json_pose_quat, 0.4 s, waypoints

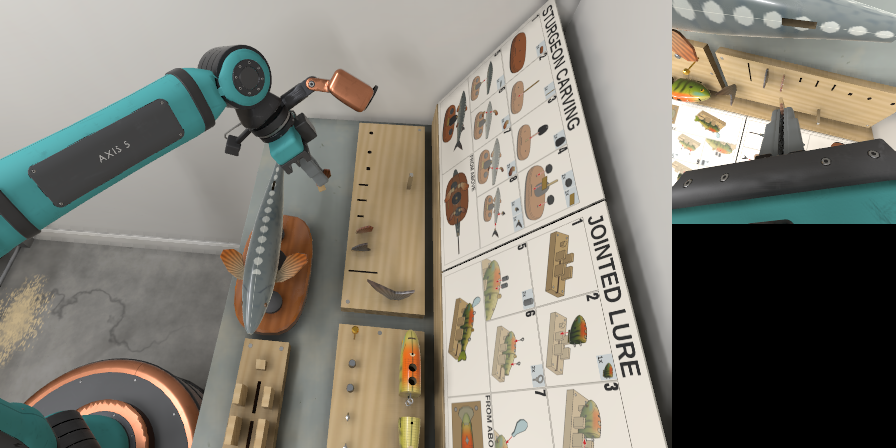R 733 -239 1039, 14 -50 -85, 65 70 -30, 3. Base. Camera 390 -524 1645, 40 30 -87, 56 -83 -3
{"arm": {"position": [0.733, -0.239, 1.039], "rotation": [0.157, 0.321, 0.907, -0.222], "gripper": 0.003}, "base": [0.000, 0.000, 0.000]}

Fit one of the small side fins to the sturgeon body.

{"arm": {"position": [0.672, -0.168, 1.097], "rotation": [0.223, 0.061, 0.882, -0.411], "gripper": 0.000}}
